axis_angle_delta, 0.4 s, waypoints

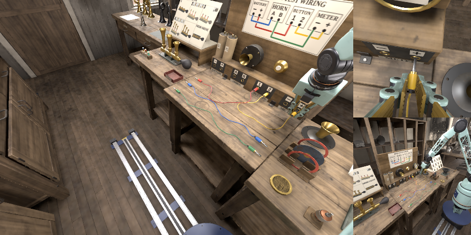R 748 -134 71, 30 -17 -94, -49 -87 0, 15. Camera 53 239 603, 61 25 -75, 37 -93 0

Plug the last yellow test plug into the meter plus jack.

position: 1.8 -1.0 0.0; rotation: -0.89 -0.44 -0.11 0.5; gripper: 0.0
